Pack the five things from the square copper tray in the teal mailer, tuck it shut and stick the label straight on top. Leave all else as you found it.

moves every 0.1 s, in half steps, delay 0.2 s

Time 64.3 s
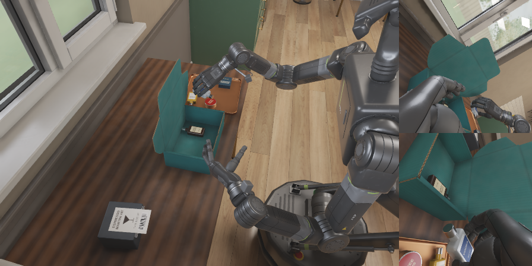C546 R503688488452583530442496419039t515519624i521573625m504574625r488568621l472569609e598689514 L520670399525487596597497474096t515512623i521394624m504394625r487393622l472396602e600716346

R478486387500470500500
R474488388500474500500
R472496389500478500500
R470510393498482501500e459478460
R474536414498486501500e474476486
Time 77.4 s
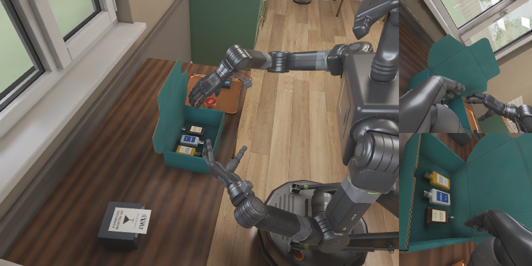C546 R509686480481592534416502446096t515488623i521601626m504606625r488607622l473603603e593672525 L520670399525487596597497474096t515512623i521394624m504394625r487393622l472396602e600716346

R542516599509538503500
R540518601511538505500
R540520601511540505500
R539524599509540506500
R539524599509538506500
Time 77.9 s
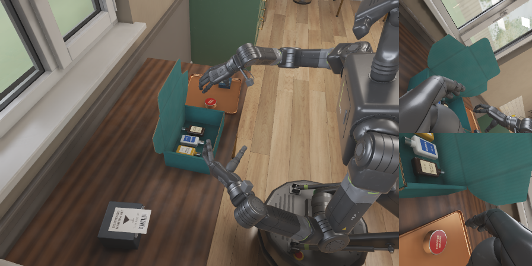C546 R519690506491588546403501478096t515488623i521601626m504606625r488607622l473603603e608673534 L520670399525487596597497474096t515512623i521394624m504394625r487393622l472396602e600716346

R539526599511538505500
R538526597511538505500e546492522
R536524587511534505500
R528520572508528504500
R516510539504518502500
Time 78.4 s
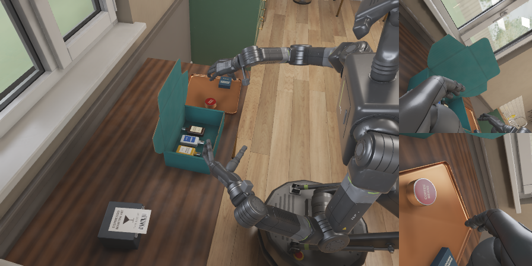C546 R529697532503584554401497511096t515488623i521601626m504606625r488607622l473603603e621672540 L520670399525487596597497474096t515512623i521394624m504394625r487393622l472396602e600716346

R508502516
hold
hold
hold
R501498497
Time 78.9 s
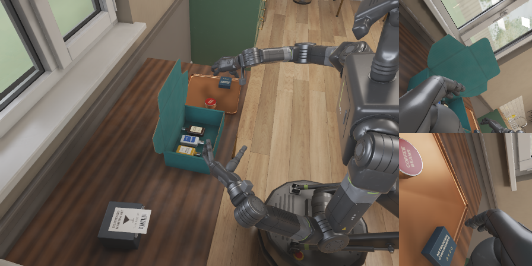C546 R532699539508583555402495522096t515488623i521601626m504606625r488607622l473603603e623672541 L520670399525487596597497474096t515512623i521394624m504394625r487393622l472396602e600716346

R499498496
hold
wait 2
R503520505t500507501i500500499m500497500r500497500l500497502
R505544511500502500500t500512501i500495499m500491500r500492500l500493504
R506554513t500515501i500492499m500487500r500489500l500490505
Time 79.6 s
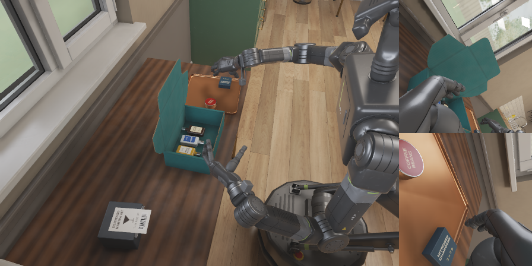C546 R532700539508583555402495521096t515488623i521601626m504606625r488606622l473603603e623673540 L520670399525487596597497474096t515512623i521394624m504394625r487393622l472396602e600716346

R504544509501504502500t500513500i500493499m500487500r500489500l500490504
R502530503t500512500i500491500m500488500r500489500l500490503
R502522499t500513500i500488500m500488500r500489500l500489501
Rt500507500i500489500m500488500r500489500l500489500
R502502499t501500500i500490500m500494500r500489500l500496500
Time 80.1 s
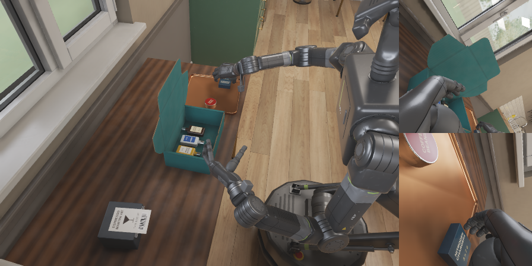C546 R533711541509583555403495524063t515509624i521588626m504587625r488589622l473587609e625676539 L520670399525487596597497474096t515512623i521394624m504394625r487393622l472396602e600716346

Rt501505500i500501500m500501500r500496500l500501500
R502498499t501513499i500501500m500502500
R502492499t501518498i500498500m500500499
R502480499t501513498i500494499m500497499
R499458496t501512498i500490499m500492499r500498500l500498500
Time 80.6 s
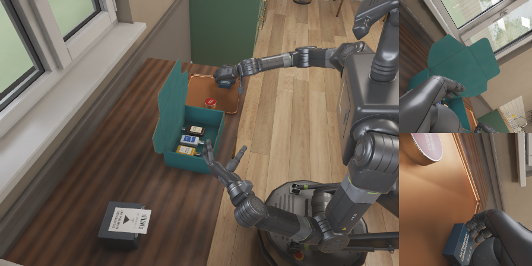C546 R533712541509583555403495524055t515515624i521584626m504585625r488580622l473582609e625676539 L520670399525487596597497474096t515512623i521394624m504394625r487393622l472396602e600716346

R499436491
R496424483
R496424476
R497450481
hold
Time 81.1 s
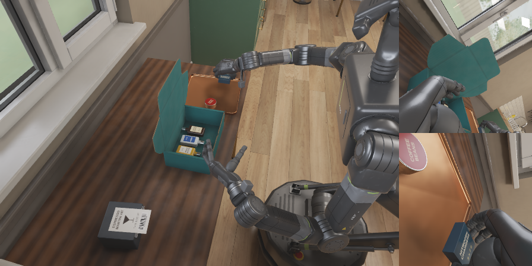C546 R532700539509583556403494524053t515515624i521583625m504583625r488578622l473580609e621673540 L520670399525487596597497474096t515512623i521394624m504394625r487393622l472396602e600716346

R501496497
hold
hold
R489492469500488500500e489496498
R478486438500476500500e478498493
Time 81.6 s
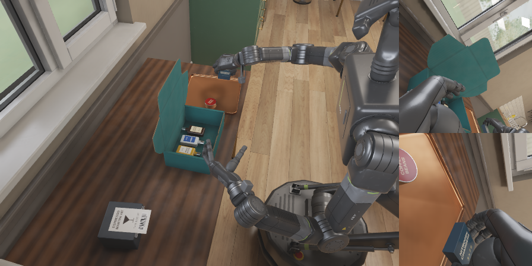C546 R532695538509583556403495524053t515515624i521583625m504583625r488578622l473580609e620673539 L520670399525487596597497474096t515512623i521394624m504394625r487393622l472396602e600716346

R468482411500466500500t499514498m500495499
R464480402500460500500
R463482397500458500500
R464480402500458500500
R464482406500458500500
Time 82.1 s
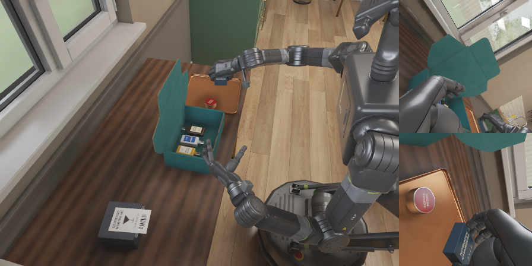C546 R523692517493583556400495495053t514515624i521583625m504584625r488578622l473580609e612674536 L520670399525487596597497474096t515512623i521394624m504394625r487393622l472396602e600716346

R467482409500458500500
R468484411498458501500
R469486417498458501500e468494485
R469488420498458501500
R469486424500458500500
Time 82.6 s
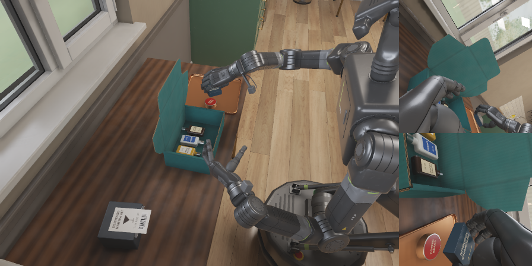C546 R514689495474583550409495460053t514515624i521583625m504584625r488578622l473580609e603674530 L520670399525487596597497474096t515512623i521394624m504394625r487393622l472396602e600716346

R473488427500458500500
R473488429498458501500
R474490431498458501500
R473490434498458501500
R475492437500458500500
